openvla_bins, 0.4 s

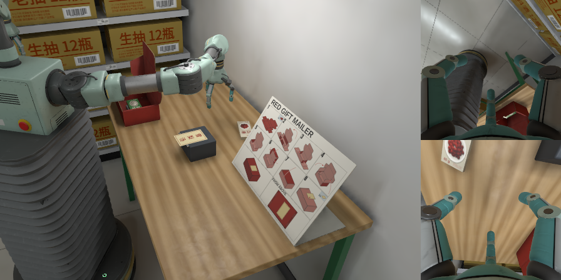R 25 -181 1465, 0 81 58, -100 2 -3, 110, tips 0 -65 147, 54 31 148, -54 31 147. L -942 -418 1617, 0 82 58, 1 -58 82, 93, tips 0 54 146, 47 -28 146, -47 -27 147. Base. Camera 828, 0 -82 -58

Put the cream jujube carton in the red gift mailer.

184 157 107 128 124 127 186 128 132 128 126 127 128 130 127 128 128 128 128 128 128 128 168 128 128 128 128 128 128 128 128 128 128 128 128
